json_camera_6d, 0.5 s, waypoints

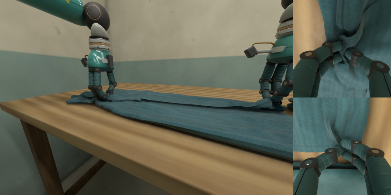R 349 -4 271, 1 97 25, 41 -23 88, 0, tips 0 -6 146, 12 5 147, -12 6 147. L -144 -3 349, 0 97 25, 41 -23 88, 0, tips 0 12 146, 12 -6 147, -12 -5 146. Base. Head 34 15. Camera 114, 0 -97 -26
{"right": {"position": [0.349, -0.004, 0.271], "rotation": [-0.911, -0.098, 0.399, 0.411, -0.230, 0.882], "gripper": 0.000, "thumb": [0.000, -0.006, 0.146], "index": [0.012, 0.005, 0.147], "middle": [-0.012, 0.006, 0.147]}, "left": {"position": [-0.144, -0.003, 0.349], "rotation": [-0.913, -0.101, 0.394, 0.407, -0.231, 0.884], "gripper": 0.000, "thumb": [0.000, 0.012, 0.146], "index": [0.012, -0.006, 0.147], "middle": [-0.012, -0.005, 0.146]}, "base": [0.000, 0.000, 0.000], "head": [0.602, 0.260]}

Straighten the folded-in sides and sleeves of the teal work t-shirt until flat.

{"right": {"position": [0.349, -0.004, 0.272], "rotation": [-0.911, -0.094, 0.401, 0.412, -0.232, 0.881], "gripper": 0.000, "thumb": [0.000, 0.009, 0.139], "index": [0.012, -0.006, 0.141], "middle": [-0.012, -0.005, 0.142]}, "left": {"position": [-0.144, -0.001, 0.348], "rotation": [-0.913, -0.103, 0.394, 0.407, -0.227, 0.885], "gripper": 0.046, "thumb": [0.000, 0.030, 0.145], "index": [0.012, -0.034, 0.145], "middle": [-0.012, -0.034, 0.146]}, "base": [0.000, 0.000, 0.000], "head": [0.601, 0.260]}
